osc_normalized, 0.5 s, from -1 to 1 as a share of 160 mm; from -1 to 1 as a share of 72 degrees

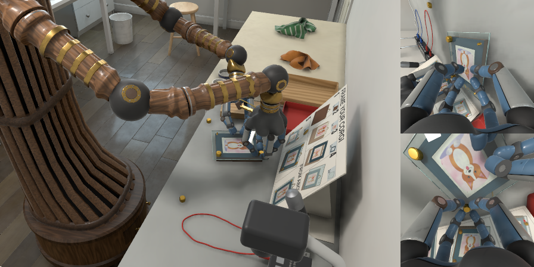R 823 -132 43, 0 0 -100, 95 31 0, 25, tips 0 -22 179, 18 0 177, 0 23 179, -19 -1 177. L 731 -41 51, 17 -73 -67, -78 31 -54, 27, tips 0 23 179, 23 0 179, 0 -24 178, -24 0 179. Base. Camera 772 -1023 822, -14 76 -63, 98 20 2

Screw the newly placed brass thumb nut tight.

[0.002, -0.004, 0.002, -0.003, -0.004, 0.739, 0.74, 0.000, 0.000, 0.000, 0.010, -0.001, 0.006, 0.000, 0.000, 0.000, -0.010, 0.005, 0.008, 0.000, 0.000, 0.000, 0.000, 0.000, 0.000, 0.63, 0.000, 0.000, 0.000, 0.000, 0.000, 0.000, 0.000, 0.000, 0.000, 0.000, 0.000, 0.000, 0.000, 0.000, 0.000]
